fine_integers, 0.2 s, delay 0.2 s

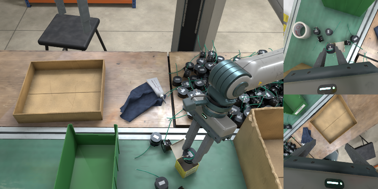R 653 9 290, 0 0 -100, 0 -100 0, 128. L 659 536 106, 29 2 -96, -27 -96 -10, 38. Camera 993 661 763, -45 -45 -77, -71 70 1
65277,863,29050,31399,11,-33,12800,65920,53555,10586,-30151,4374,-4495,3769

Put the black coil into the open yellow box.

65284,881,29046,31411,12,-20,12800,65888,53650,7575,-30146,4373,-4496,3281
